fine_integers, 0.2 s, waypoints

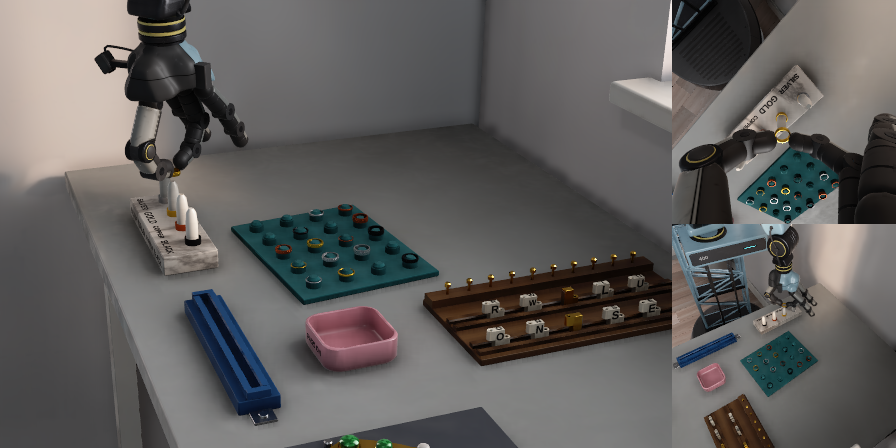R 459 185 870, 3 3 -100, 63 78 4, 14, tips 0 -21 158, 30 117 163, 0 16 160, -30 118 162. Base. Camera 376 -1213 1390, 19 90 -40, 98 -21 0
45920,18510,87028,10451,29452,525,1360,0,-2116,15777,3034,11737,16338,0,1574,16043,-3034,11795,16215,0,0,0

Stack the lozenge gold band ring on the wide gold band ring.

45917,18515,85804,10452,29456,520,1046,0,-1962,15701,3034,12041,16097,0,1373,15980,-3034,11836,16160,2,0,0
